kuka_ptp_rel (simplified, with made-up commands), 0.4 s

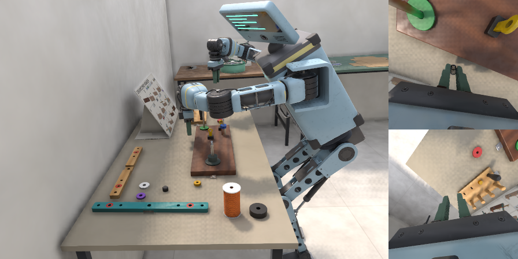R joints 129 71 -78 122 -77 105 -97, 410 -339 211, 0 1 -100, 50 87 1, 20. L joints 115 15 -90 80 84 -87 75, 560 44 49, 1 0 -100, -17 99 0, 14. Torso joints 341. Base. Camera 420 1377 617, 8 -92 -38, -100 -5 -7

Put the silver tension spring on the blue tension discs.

R: PTP_REL {A1 0.10, A2 -0.04, A3 0.07, A4 -0.10, A5 0.08, A6 0.11, A7 -0.03}
L: PTP_REL {A1 6.03, A2 4.36, A3 3.46, A4 17.74, A5 6.52, A6 -5.93, A7 13.78}
L: GRIP(0.3)
SET_torso({t1 -1.0})
